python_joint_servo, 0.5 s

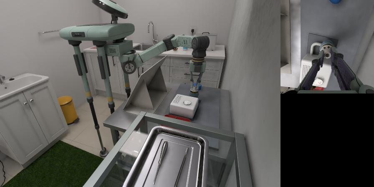R joints -38 114 84 90 66 96 -153, 740 -99 137, 0 0 -100, 99 16 0, 17. Torso joints 617. Base. Camera 816 -965 544, -41 78 -48, 90 43 -6
arm.servo_j([-0.656, 1.986, 1.467, 1.565, 1.152, 1.671, -2.679])
arm.gripper.move(0.017)
torso.move(0.617)
base.move(0.000, 0.000, 0.000)

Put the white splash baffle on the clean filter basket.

arm.servo_j([-0.659, 1.973, 1.480, 1.583, 1.164, 1.652, -2.685])
arm.gripper.move(0.000)
